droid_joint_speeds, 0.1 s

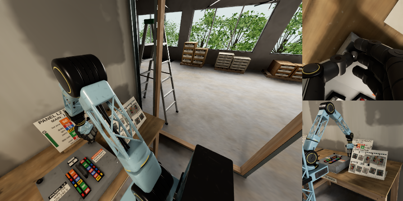R joints 4 29 2 110 -1 41 146, 673 -26 123, 0 0 -100, -84 -55 0, 6, tips 0 -10 173, 30 11 176, 0 19 178, -30 11 176. Torso joints 526. Base. Camera -14 128 836, 44 -70 -56, -84 -53 0

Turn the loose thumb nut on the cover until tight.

[0.00, 0.00, 0.00, 0.00, 0.00, 0.00, 0.00, 0.79, 0.000, -0.026, -0.003, 0.000, 0.026, 0.001, 0.000, 0.019, -0.002, 0.000, 0.019, -0.003, 0.000, 0.000, 0.000, 0.00]
